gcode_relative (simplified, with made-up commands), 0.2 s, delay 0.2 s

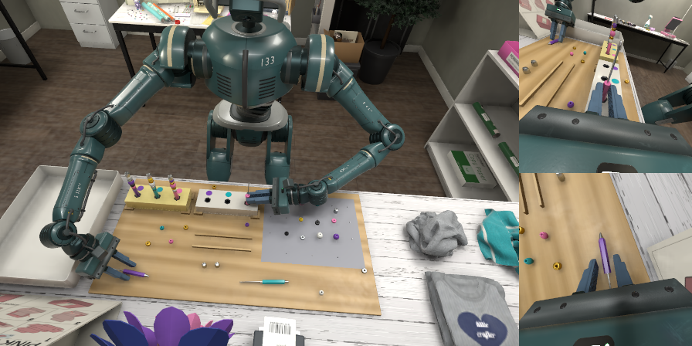R 598 -290 825, 7 56 -82, 99 -12 0, 28. L 359 37 880, 1 -97 -25, -100 -1 1, 12. Base. Camera 886 74 1647, -64 -2 -77, -6 100 3

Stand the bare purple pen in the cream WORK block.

T1 G91 G1 X0.0 Y0.0 Z0.0 A0.0 B0.0 C0.0 S10.4
T2 G91 G1 X0.0 Y0.0 Z0.0 A-0.2 B-0.1 C0.0 S27.3
